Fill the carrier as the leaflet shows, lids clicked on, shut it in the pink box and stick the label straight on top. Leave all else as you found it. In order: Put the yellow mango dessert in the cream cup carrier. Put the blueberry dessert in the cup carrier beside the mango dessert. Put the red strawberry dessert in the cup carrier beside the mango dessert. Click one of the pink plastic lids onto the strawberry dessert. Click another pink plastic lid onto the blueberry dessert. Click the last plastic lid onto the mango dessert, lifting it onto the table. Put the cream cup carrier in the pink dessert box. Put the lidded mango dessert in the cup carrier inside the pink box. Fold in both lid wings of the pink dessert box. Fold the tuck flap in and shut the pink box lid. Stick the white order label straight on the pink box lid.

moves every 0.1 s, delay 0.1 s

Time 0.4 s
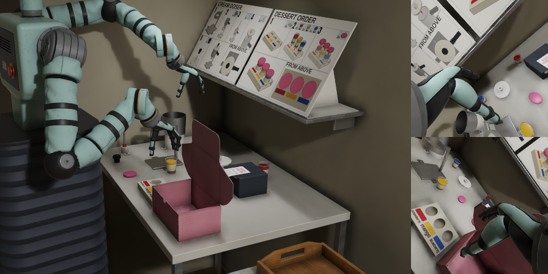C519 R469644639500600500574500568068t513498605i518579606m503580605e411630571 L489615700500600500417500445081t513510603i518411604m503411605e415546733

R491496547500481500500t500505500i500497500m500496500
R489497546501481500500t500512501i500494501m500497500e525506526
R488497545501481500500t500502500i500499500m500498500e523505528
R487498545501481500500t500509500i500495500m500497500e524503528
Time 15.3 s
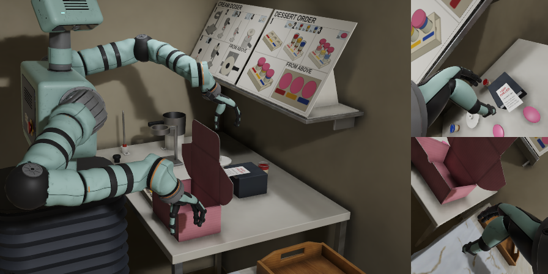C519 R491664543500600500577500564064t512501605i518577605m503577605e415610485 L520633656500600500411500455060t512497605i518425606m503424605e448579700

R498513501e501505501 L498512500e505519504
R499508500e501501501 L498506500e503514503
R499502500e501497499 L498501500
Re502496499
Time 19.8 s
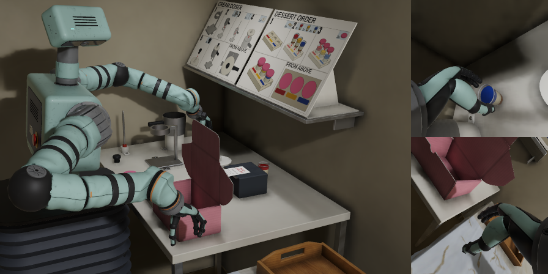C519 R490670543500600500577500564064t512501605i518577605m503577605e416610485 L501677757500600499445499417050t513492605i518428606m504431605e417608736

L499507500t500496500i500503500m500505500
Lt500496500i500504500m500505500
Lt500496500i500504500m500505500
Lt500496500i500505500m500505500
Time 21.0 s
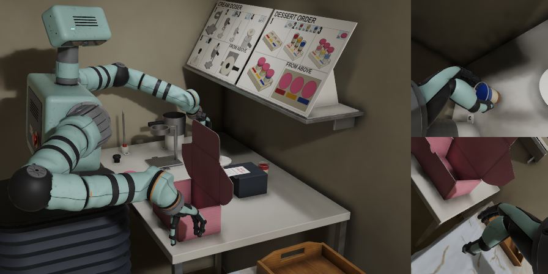C519 R490670543500600500577500564064t512501605i518577605m503577605e416610485 L501673756500600500445500417035t513487604i518439605m503439605e416603737

L496484468500503500500i499513497m500507498
L494490461500504500500
L493492459500505501500
L493492458500505501500
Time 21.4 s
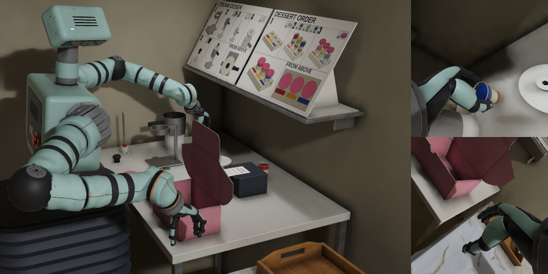C519 R490670543500600500577500564064t512501605i518577605m503577605e416610485 L499667741501600500440501420035t513486604i518439605m503439605e415600738

L492493458499505500500
L490494459499506500500
L489494459500506500500e505493497
L488494459500505501500e507492496
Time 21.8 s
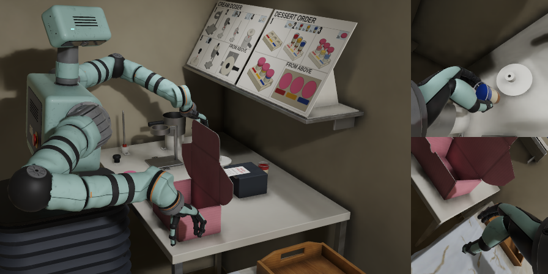C519 R490670543500600500577500564064t512501605i518577605m503577605e416610485 L496665723501600500434501425034t513486604i518439605m503439605e416597737

L488495459499505501500e509495495
L487496459499506500500
L485496460500506500500
L485495460500506501500
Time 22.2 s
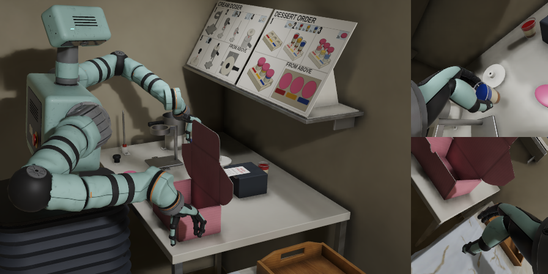C519 R490670543500600500577500564064t512501605i518577605m503577605e416610485 L490663704501600500428501431034t513486604i518439605m503439605e420595735

L484496461499506501500
L483497461499507500500
L482497461500507500500
L482498462500507501500
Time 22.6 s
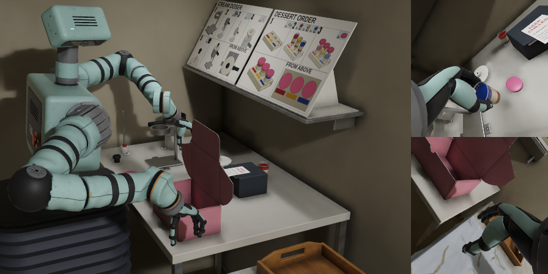C519 R490670543500600500577500564064t512501605i518577605m503577605e416610485 L484662687501600500421501439034t513486604i518439605m503439605e426594731

L482499462499508501500
L481499462499508500500
L480499463500508500500
L480499463500509500500
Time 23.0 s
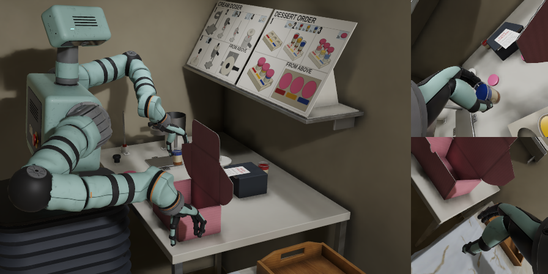C519 R490670543500600500577500564064t512501605i518577605m503577605e416610485 L476662669500600500414500448034t513486604i518439605m503439605e435594724

L481500462499510500500
L483501462499511500500
L487501462500513501500
L493502461500515501500
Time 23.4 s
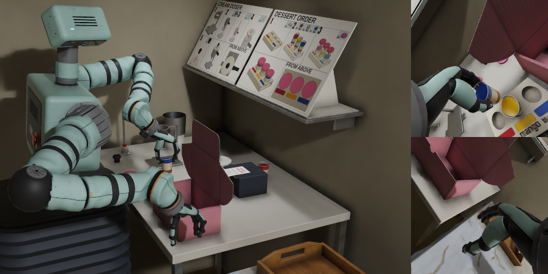C519 R490670543500600500577500564064t512501605i518577605m503577605e416610485 L469662652500600500407500463034t513486604i518439605m503439605e444595713

L503504466500515500500
L510507474499514500500
L508516486499509500500
L503523497
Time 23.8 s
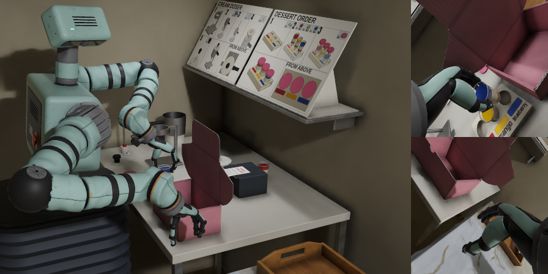C519 R490670543500600500577500564064t512501605i518577605m503577605e416610485 L471666638500600501401500484034t513486604i518439605m503440605e449602706

L499516501
L498505501
hold
hold
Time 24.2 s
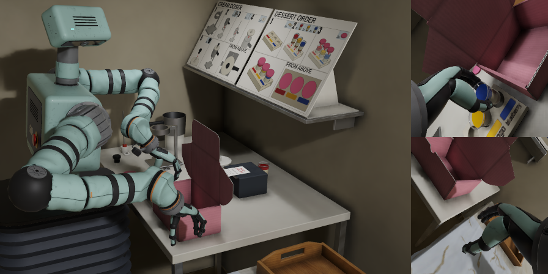C519 R490670543500600500577500564064t512501605i518577605m503577605e416610485 L471672638500600500401500485034t513486604i518439605m503440605e449606706

L498502500
L497506499
L497509500
L498510501
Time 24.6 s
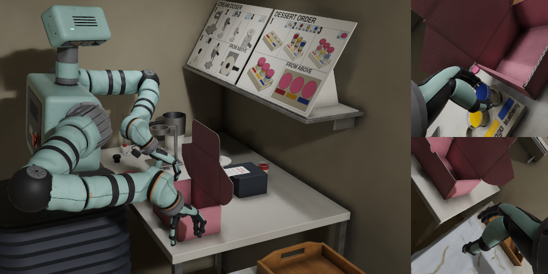C519 R490670543500600500577500564064t512501605i518577605m503577605e416610485 L471674637500600500401500485034t513486604i518439605m503440605e449608706

L499510500
L499509500
hold
L498500501
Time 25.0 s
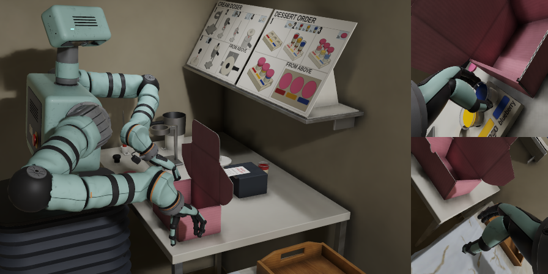C519 R490670543500600500577500564064t512501605i518577605m503577605e416610485 L471679638500600500401500485034t513486604i518439605m503440605e448612705

hold
L499499500
Lt501486498i500510498m501505499
Lt500495500i500503500m500502500
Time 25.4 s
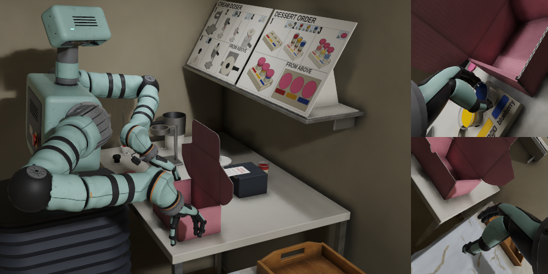C519 R490670543500600500577500564064t512501605i518577605m503577605e416610485 L471679638500600500401500485035t513486604i518439605m503439605e448612705

Lt500501500i500499500m500499500
Lt500501500i500499500m500499500
Lt500501500i500498500m500498500
Lt500502500i500498500m500498500
Lt500505500i500493500m500493500
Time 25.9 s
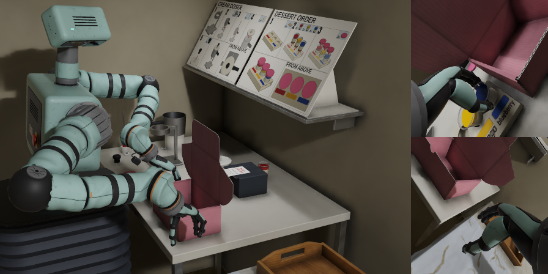C519 R490670543500600500577500564064t512501605i518577605m503577605e416610485 L471679637500600500401500485040t512489605i518437606m503437605e448612705

Lt500506500i500492500m500492500
Lt500504500m500493500
Lt500501500
hold
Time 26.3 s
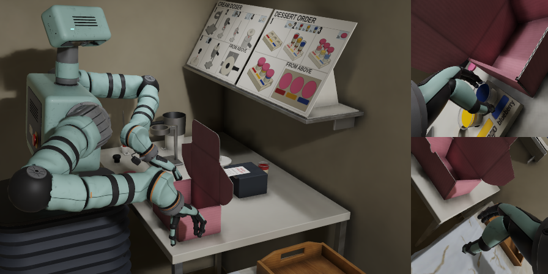C519 R490670543500600500577500564064t512501605i518577605m503577605e416610485 L471679638500600500401500485052t512494605i518429606m503429605e448612705

hold
L499484501t500504500i500496500m500495500
L498471502
L496473508500500499500
L494482517500501498500m500499500
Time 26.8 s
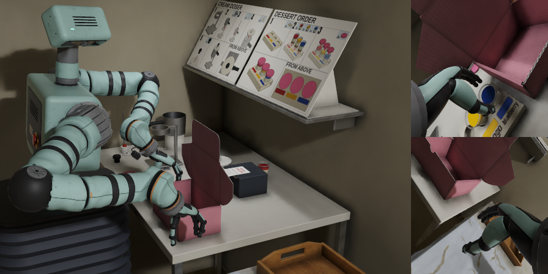C519 R490670543500600500577500564064t512501605i518577605m503577605e416610485 L470671638500600500401500485059t512496605i518425606m503425605e448605708

L495494528500502497500
L499504538500503497500
L508505541500503496500e469500536
L517502539501503496500e471494530
